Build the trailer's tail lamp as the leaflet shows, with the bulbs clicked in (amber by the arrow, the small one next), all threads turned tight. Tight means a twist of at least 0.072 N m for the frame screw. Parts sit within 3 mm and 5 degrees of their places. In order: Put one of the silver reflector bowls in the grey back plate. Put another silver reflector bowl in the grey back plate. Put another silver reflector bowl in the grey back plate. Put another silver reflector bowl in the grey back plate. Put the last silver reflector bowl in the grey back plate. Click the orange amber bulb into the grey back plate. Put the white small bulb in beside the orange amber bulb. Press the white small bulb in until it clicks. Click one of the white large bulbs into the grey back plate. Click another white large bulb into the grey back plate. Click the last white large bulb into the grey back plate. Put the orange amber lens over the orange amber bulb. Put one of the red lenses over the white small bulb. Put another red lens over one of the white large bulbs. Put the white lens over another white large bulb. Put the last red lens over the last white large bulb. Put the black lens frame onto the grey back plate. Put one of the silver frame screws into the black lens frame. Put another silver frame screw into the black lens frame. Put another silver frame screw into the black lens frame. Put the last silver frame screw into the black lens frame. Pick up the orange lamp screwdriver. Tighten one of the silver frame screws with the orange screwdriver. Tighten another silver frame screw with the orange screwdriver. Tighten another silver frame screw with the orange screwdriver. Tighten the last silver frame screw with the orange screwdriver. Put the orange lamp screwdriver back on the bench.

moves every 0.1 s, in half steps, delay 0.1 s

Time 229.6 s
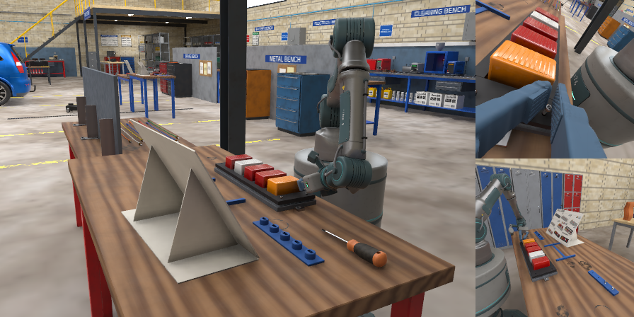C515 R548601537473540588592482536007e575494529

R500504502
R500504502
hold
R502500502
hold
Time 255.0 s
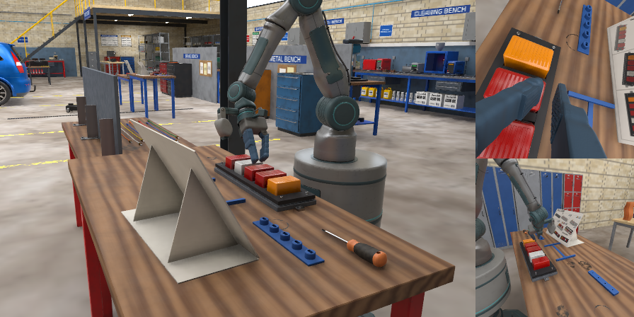C515 R515588548518575437410486458017e554460601

R560500378526500509500
R560498378526500509500
R560498378524502508500
R560500376524502508500
R560500376524500510500
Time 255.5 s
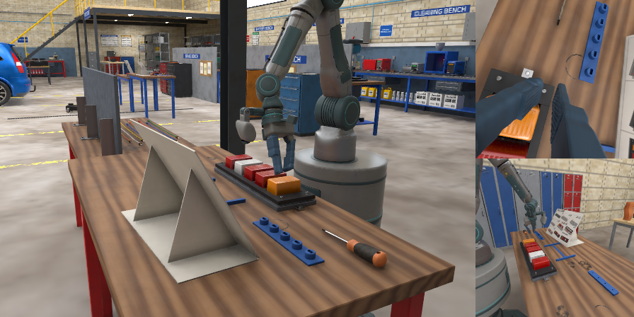C515 R531588515511590459411491456017e568459585

R560498376524500510500
R562498378524500508500
R562500378524502508500
R560500378524502508500
R560498380522500506500
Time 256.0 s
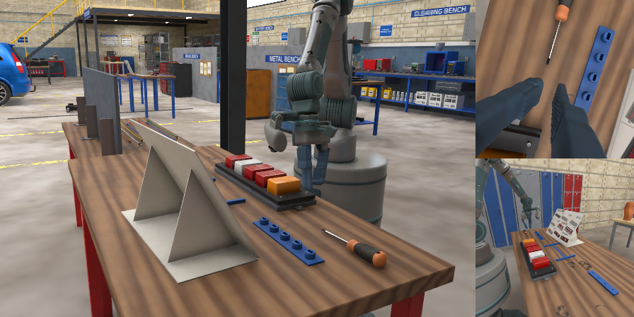C515 R546589484504598481411495455017e572467562

R561498382522500506500
R561502382520500506500
R559508383518502507500
R556514389515502505500
R546528412513500504500
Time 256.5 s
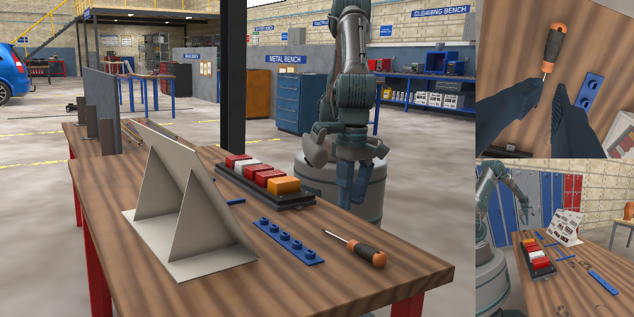C515 R560590456499600499411498454017e576481541

R532546443511500502500
R515554473506500501500
R504548491502500502500
R500530502
hold
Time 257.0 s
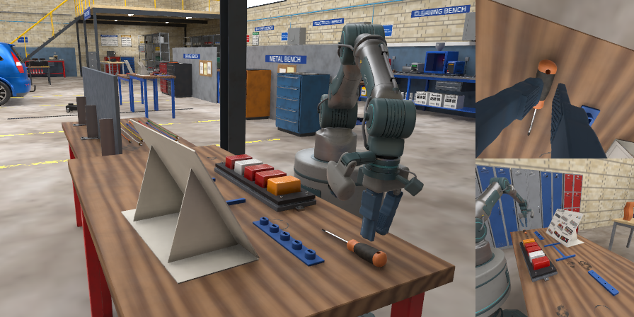C515 R567600442496600508411500455017e580499525

hold
R500496502
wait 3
R501496504
R499496506
hold
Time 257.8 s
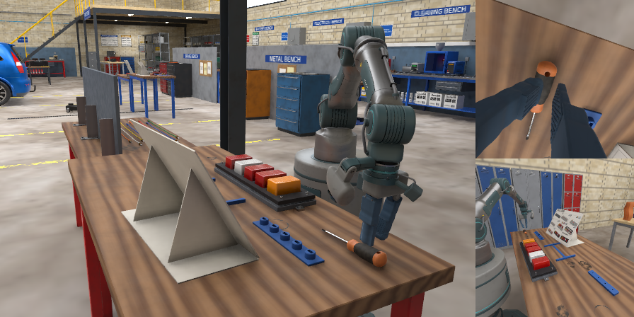C515 R567602442496600508411500455017e580500524

hold
hold
R500496502500500500528
hold
hold
R501498504
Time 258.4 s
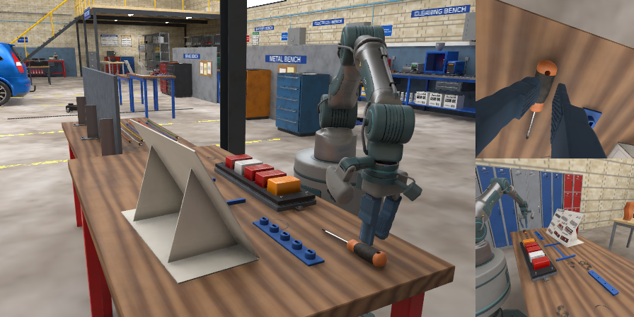C515 R566602443496600508411500455029e580499525

hold
hold
R500500502
R501518504
R499536504500498500500
R499548504
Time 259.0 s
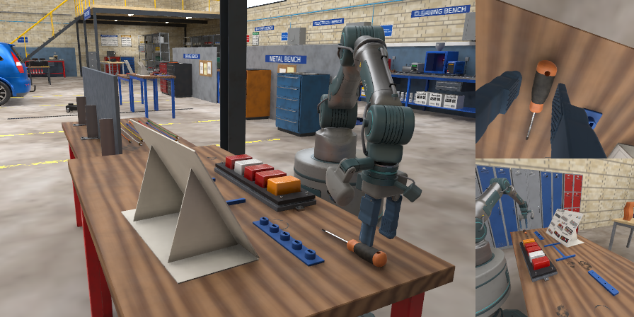C515 R566605443496600508411500455045e579501524

R501546504
R505536505
R507522505
R505508503
hold
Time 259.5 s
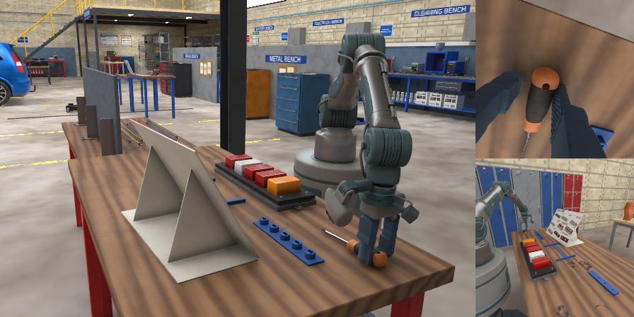C515 R567614443496600508411500454045e579504522

hold
R501496504500500500482
hold
hold
hold
hold
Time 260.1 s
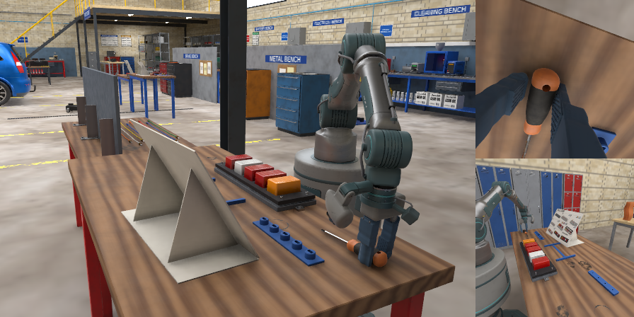C515 R567615443496600508411500454033e579504521

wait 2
R500480502
R500456502500498500500
R500420502504490501500
R501390504511478502500
R499368504515470503500
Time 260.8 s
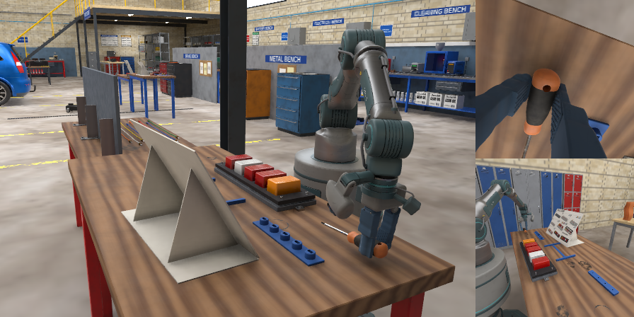C515 R567607443496600508413500451033e580501523

R500360508517464503500
R494362522518460501500
R486368541520458500500
R469388569522456500500
R458410598526454499500
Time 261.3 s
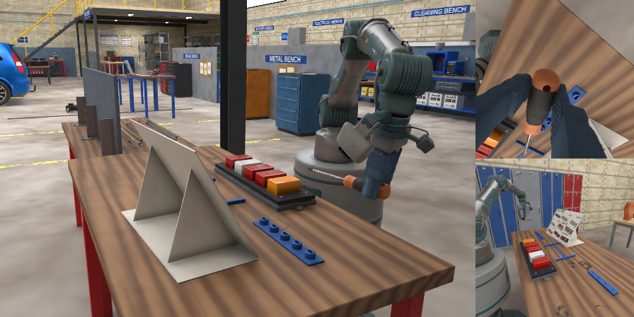C515 R565571448489597521435509425033e581492530

R449440618528452497500
R447464628529452494500
R444484633531450492500
R443492635533450492500
R443494635535450489500
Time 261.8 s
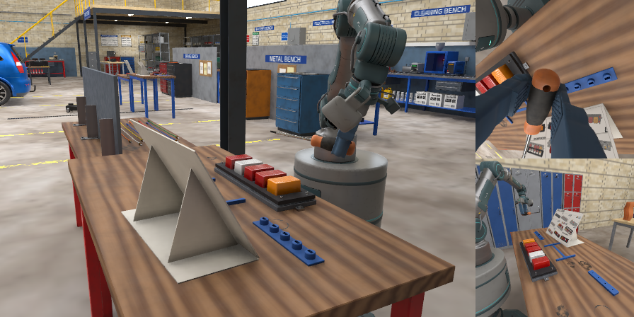C515 R554561475483592535468528410033e579478543

R443494635536450487500
R442496633538450485500
R442496633537450483500
R443494635539450480500
R445494635541452480500
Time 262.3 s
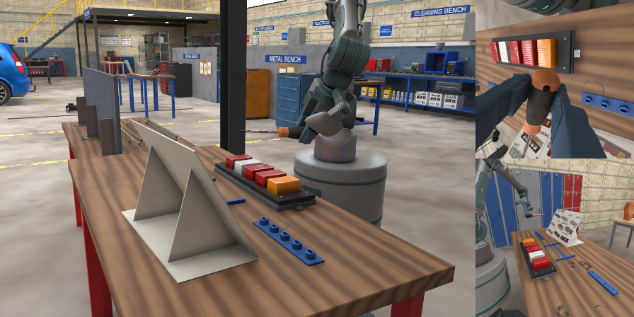C515 R539560507475582551513555418033e577468558

R445494635543454478500
R444494633542456476500
R442494633542458474500
R442494633541458472500
R444494633543462471500
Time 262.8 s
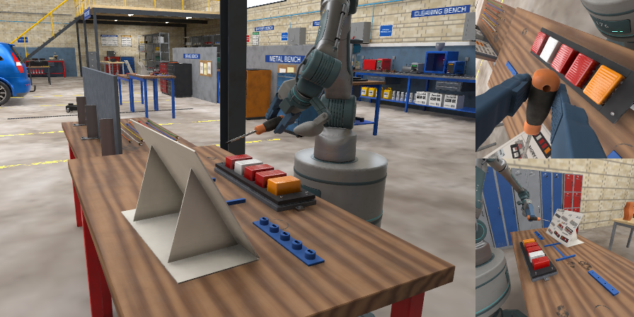C515 R524559544467567567557570458033e574461573

R444494633543464471500
R444494633543466469500
R444494633543468469500
R444494633543472469500
R444496633541474470500
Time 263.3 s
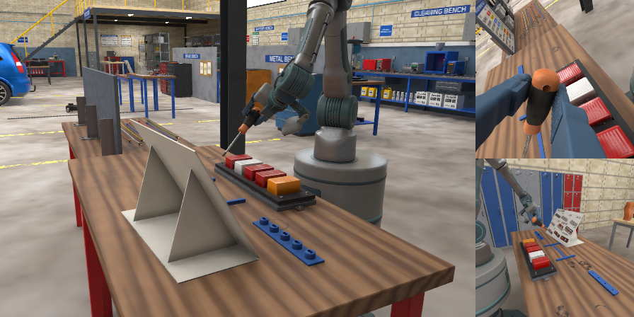C515 R510558577462550578581558502033e571459583

R444496633541476468500
R446494633539478470500
R446494631537480470500
R445496629535484471500
R447500628534486473500
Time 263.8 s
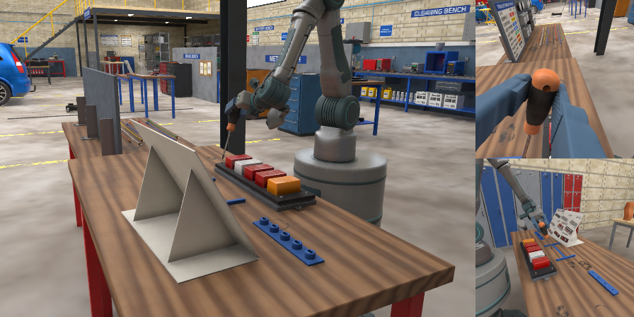C515 R497557606459535584590531531033e566458589

R447506626532488476500
R459526604526490479500
R474552566521492482500
R491566528514494489500
R501564506
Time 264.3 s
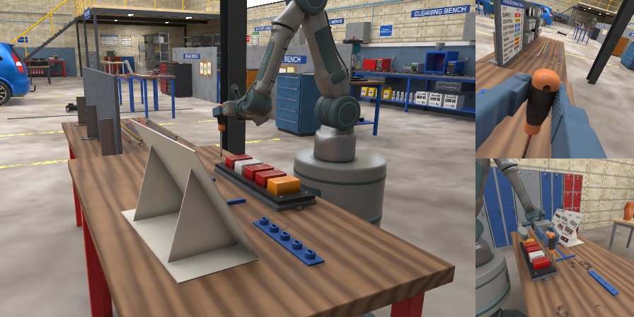C515 R485562633457523587590503543033e551462592

R506544497495500495500
R506520497484500493500
R504504499471500487500
R504502501459500479500
R504502499452500475500
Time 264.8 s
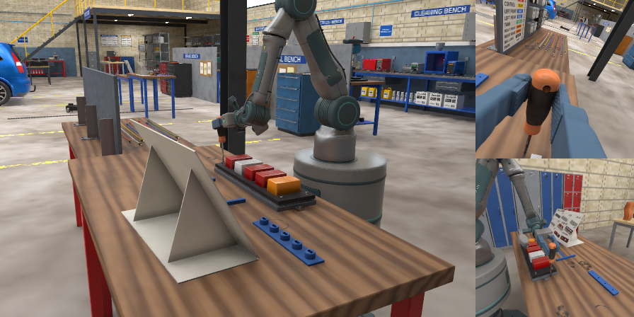C515 R485572633458531585590500544033e546465592

R504502497448500475500
R503500495449500477500
R503500495449500477500
R503500495448498475500
R503500495448498475500
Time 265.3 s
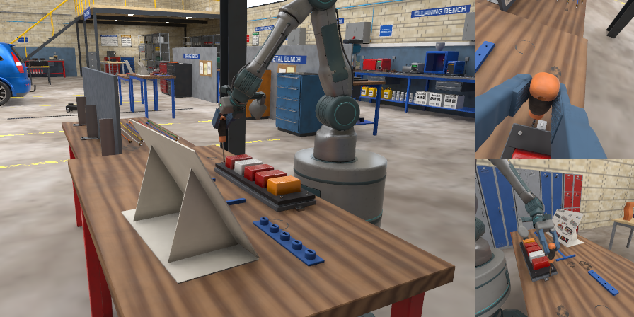C515 R486574633471575560590499544032e569456606

R503498495450500475500
R503498495450500475500
R503500495450500475500
R505502495448500475506
R507500493448500475500
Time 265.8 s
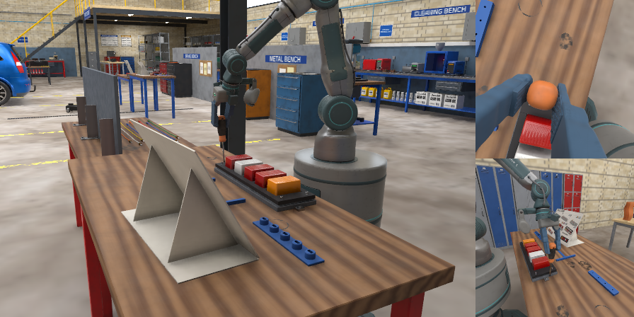C515 R486574632490597522590499544032e568456611

R507498493448500475500
R507498493457500480500
R505498495469500486500
R505498495482500491500
hold
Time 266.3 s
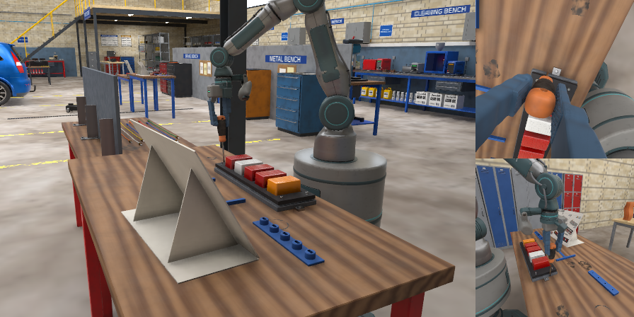C515 R486574631506599487590500544032e559459618

hold
hold
hold
hold
R506498497498500498500
hold
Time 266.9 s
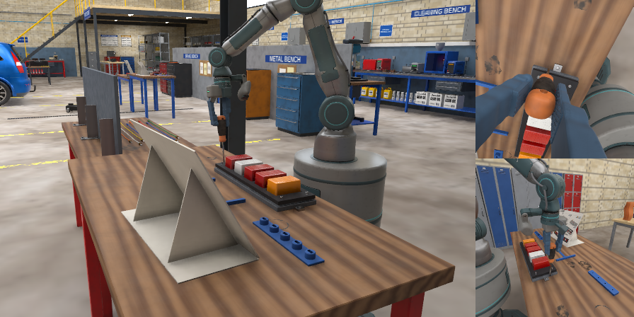C515 R487574630507599485590500544031e558459618

hold
hold
R500490502
R499482506
R500464508
R501452504
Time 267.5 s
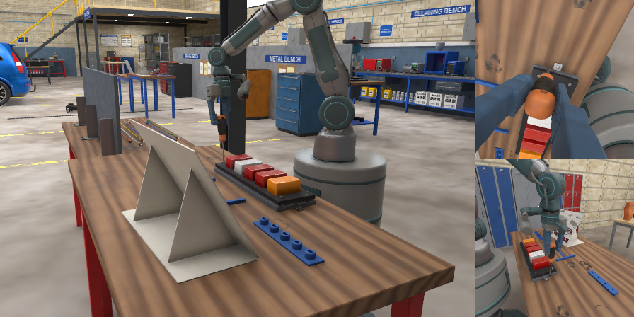C515 R486572631508598485590500544031e559459618

R502462502
R504484499
hold
hold
hold
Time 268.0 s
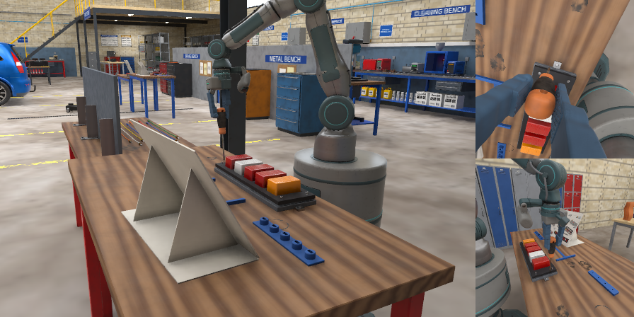C515 R486567632508598485590500544031e561458617

R502474500503492504490
R503454495503478507500
R503448473507448513500
R503462451511422516500
R502482438515414515500
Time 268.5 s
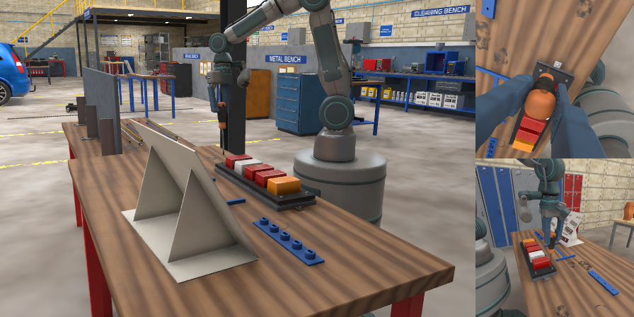C515 R486560630506599488581503559031e566456615

R503500440513424514500
R503516463508448509500
R503522485503472504500
R502516500500490502500
hold
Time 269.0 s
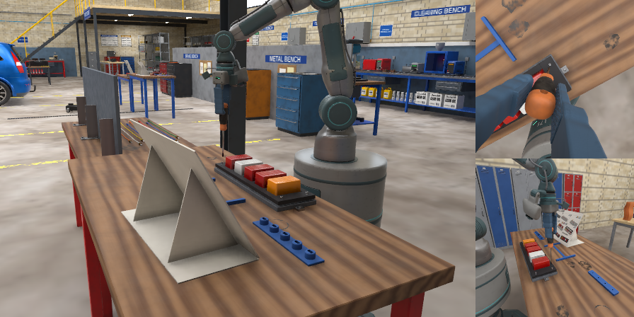C515 R486561619500600499538501593031e571455611

hold
hold
hold
R498504500
R494510501
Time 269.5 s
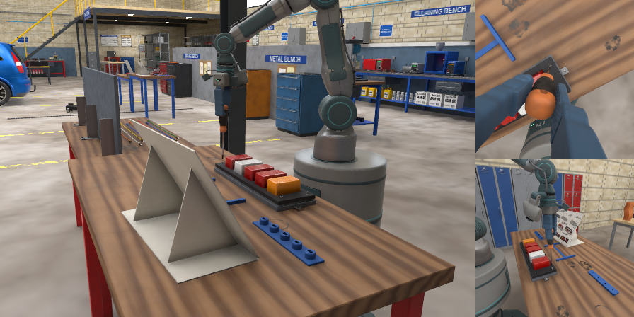C515 R486562619499600499537501593031e571455611

R494512501
R498508500
R504508499
R506508499500504500500
R508506498500522500500
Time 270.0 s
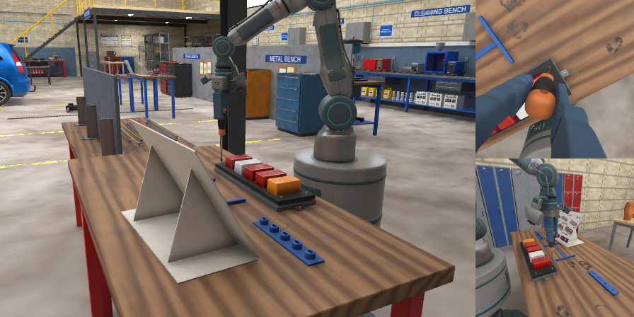C515 R485566619499600499537501593031e568456611

R511502496500548500500
R515500493500582500500
R518500488500610500500
R515498485498624500500
R513498483498626500500
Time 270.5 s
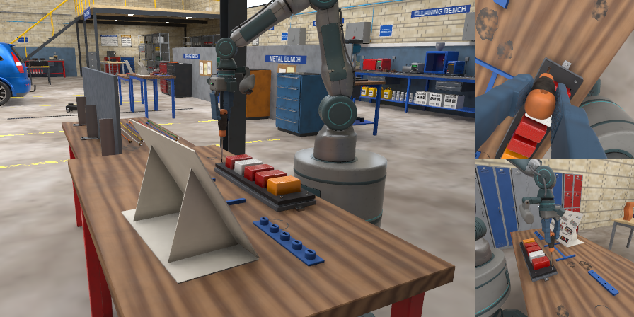C515 R488566618499600500585501553031e570455611

R509498482498626500500
R504498481498626500500
R501498482498626498500
R497498482496626499500
R493498483498626500500
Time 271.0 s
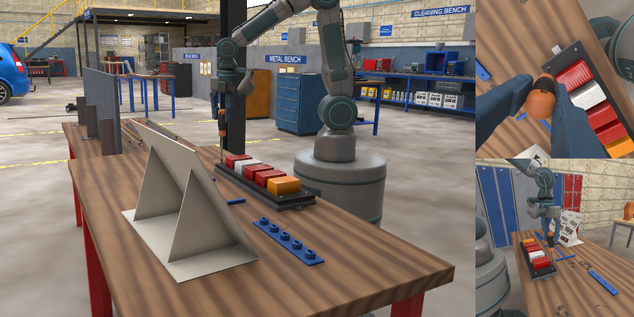C515 R488566613500600501579501439031e571455610

R491498485498626500500
R488498490498626500500
R486498492498626500500
R485500497498626500500
R484500501498626500500
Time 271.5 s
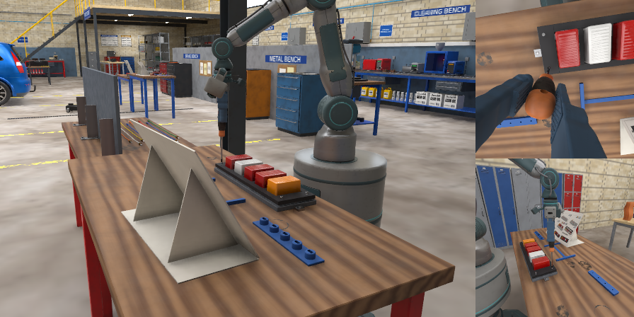C515 R484567611501600501492501400031e568456609

R485500505498626502500
R487500509500626502500
R490500512500626502500
R493500516498626500500
R498500519498626500500
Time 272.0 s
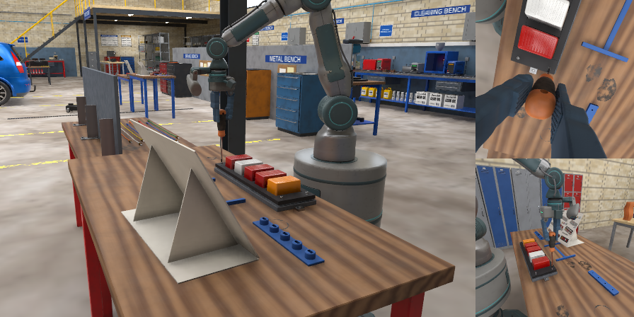C515 R480566613501600500407501462031e563457610

R501500518500626500500
R505500517500626500500
R509500517500626500500
R513500516500626500500
R517500513500622498500
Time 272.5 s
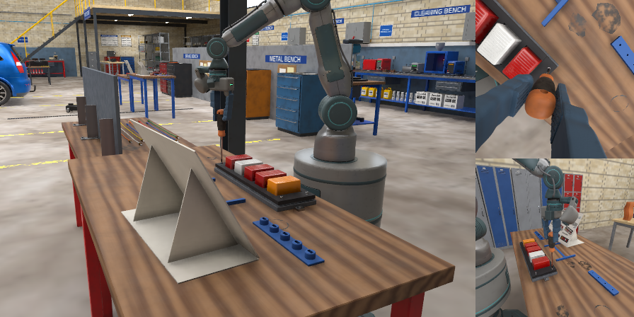C515 R481566618500600499432500574031e564457611

R516500509500600498500
R513500506500572498500
R509500502500540498500
R506500501
hold
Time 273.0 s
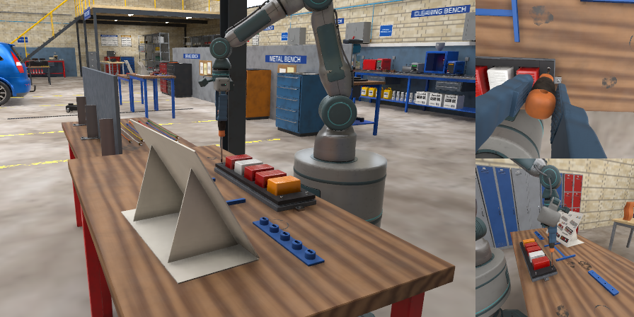C515 R482567619499600499482501598031e566456611

hold
R504494499
R504488499500496498500
R502484498500484498500
R497486496500464500500
R493492493500428500500
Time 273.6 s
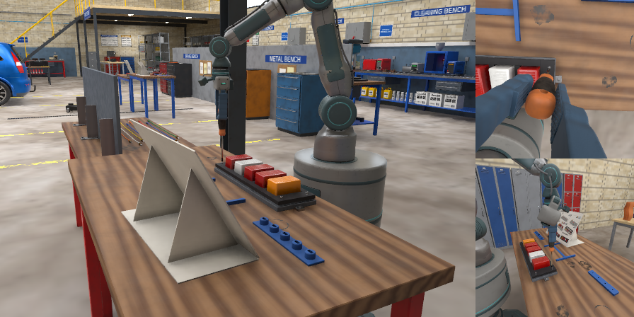C515 R482565619500600499475501597031e566456611

R490496492500398500500
R489496488500382502500
R493496485500378502500
R499496482500376502500
R500496480500378500500
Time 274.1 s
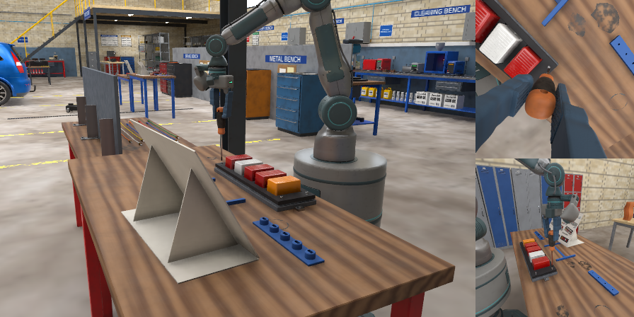C515 R480564617501600500407501538031e564457611

R504496481500378500500
R509498482500378500500
R513498483500376500500
R515496485500376500500
R516496489500378500500
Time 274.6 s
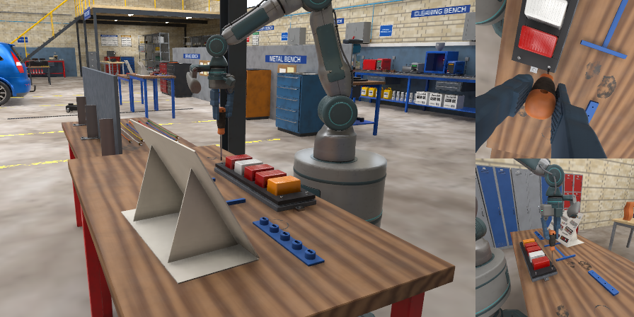C515 R481564612500600500423501436031e565456610

R519498492500378500500
R520498496500376498500
R520496500500376498500
R519496504500378500500
R520498508500378500500
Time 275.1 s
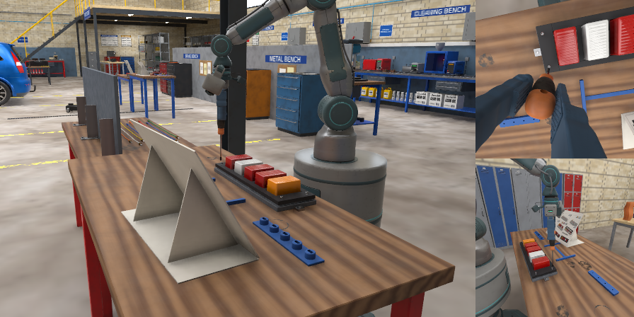C515 R485564611500600500520500402031e569456609

R518498511502376500500
R515496513502376500500
R511496516502376500500
R507498517502380500500
R503498516502394500500
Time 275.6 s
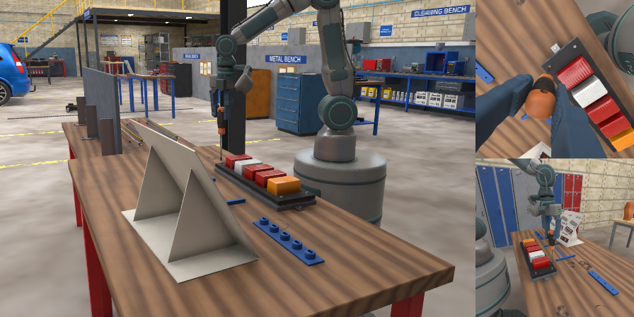C515 R488564614500600500592500461031e572455610

R502498512502414500500
R502496508502440500500
R501496504500462500500
R500496502500482500500
hold
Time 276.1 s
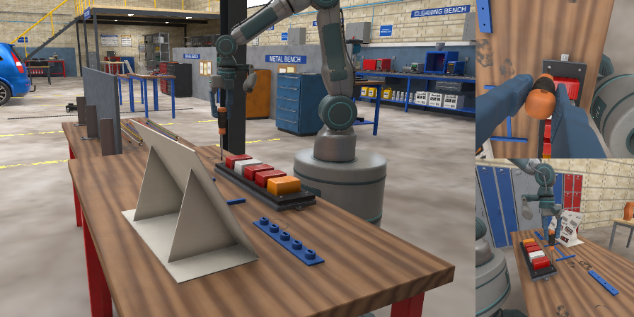C515 R488564617500600500596500528031e571455610

R504498499
hold
hold
R502500502
R501504504
R503508504500498500500
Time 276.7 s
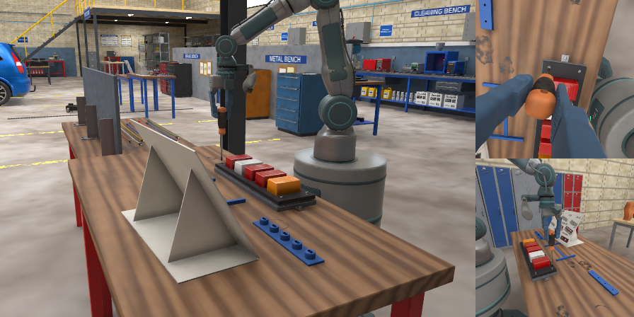C515 R487565617500600500595500530031e571455610

R504508501500502502500
R507506497500522502500
R509502492500550502500
R508500486500584500500
R504498481500608500500
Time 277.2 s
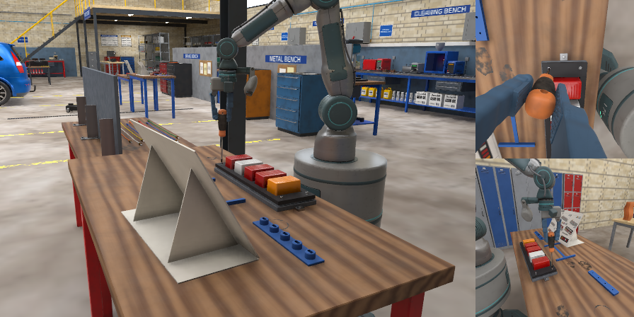C515 R488567616499600501600501508031e571455610

R500498480498622500500
R496500480498626500500
R491500483498626500500
R487500486498626500500
R484500491498626502500
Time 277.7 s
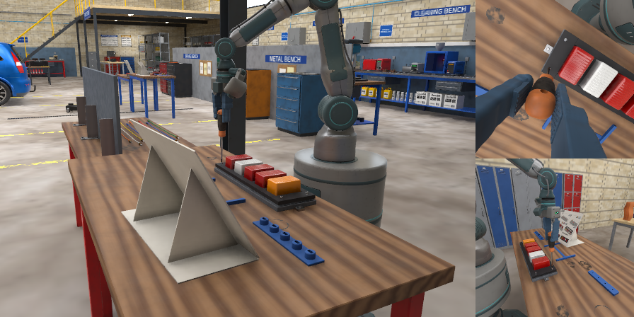C515 R487567612501600502555501417031e569456609

R483500495498626502500
R484500499498626502500
R482500503500626502500
R485500509500626502500
R488500512500628502500
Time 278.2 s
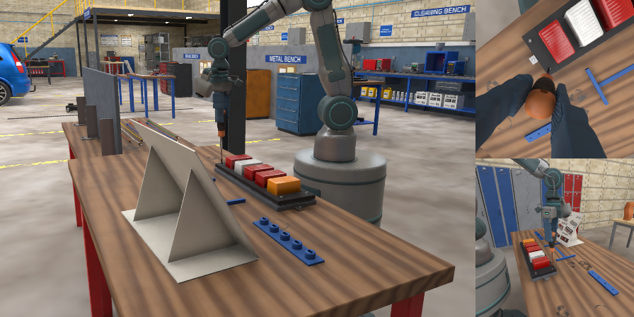C515 R482567611502600500441501419031e563457610

R491500516500628502500
R495500517502626502500
R500500520502626500500
R504500522502626500500
R508500521502626500500
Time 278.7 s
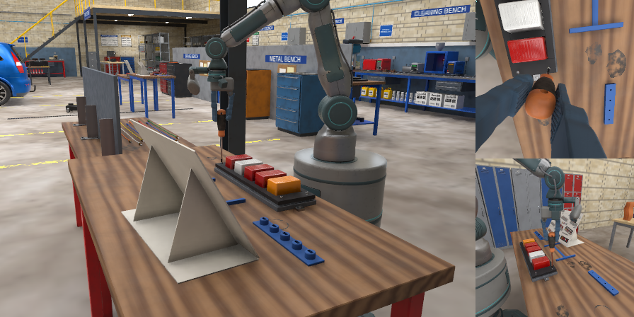C515 R480567615500600498400501506031e563457611

R512500518502626498500
R517500515502626498500
R519500513502622498500
R518500507502600498500
R513498504500574498500
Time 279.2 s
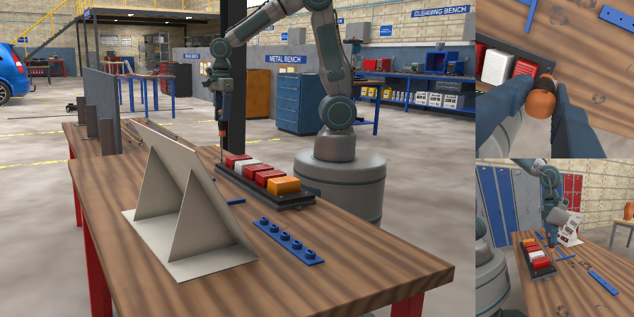C515 R482567619498600498458501591031e566456611

R506492501500540498500
R502486500500512498500
R498484498500486498500
R495488497500464500500
R493492493500430500500
